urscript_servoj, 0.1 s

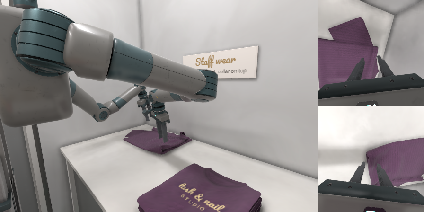R joints 74 16 -97 98 -118 74 -81, 597 25 95, 20 10 -97, 20 97 14, 44. L joints 40 17 -6 81 18 -104 -65, 744 357 129, 28 1 -96, 89 37 26, 50. Torso joints 815. Base. Camera 13 -675 454, 62 77 -18, 77 -63 -4
servoj([1.2999, 0.2802, -1.7008, 1.7059, -2.0623, 1.2922, -1.4153]) # right
rq_move(167) # right
servoj([0.7049, 0.2995, -0.1073, 1.4189, 0.3167, -1.8125, -1.1312]) # left
rq_move(156) # left
set_torso([0.815])
set_base([0.000, 0.000, 0.0000])

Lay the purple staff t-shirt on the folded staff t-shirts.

servoj([1.2951, 0.2869, -1.7316, 1.7316, -2.0595, 1.2581, -1.5402]) # right
set_base([0.000, 0.000, 0.0003])
